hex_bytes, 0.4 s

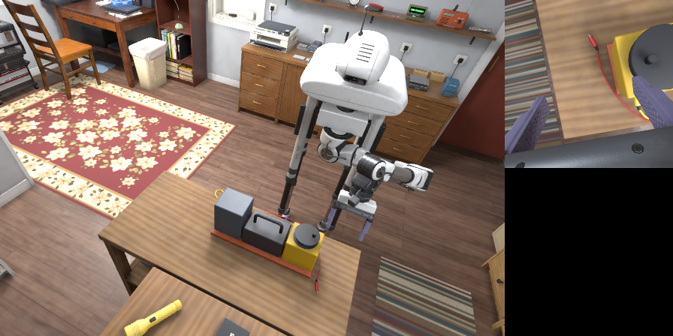R 367 744 539, -17 91 -38, -91 0 41, 94. Base. Camera 1807, 6 68 73, 100 -9 0

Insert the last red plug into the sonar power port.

8DC6B3C287F680880B16F800800800
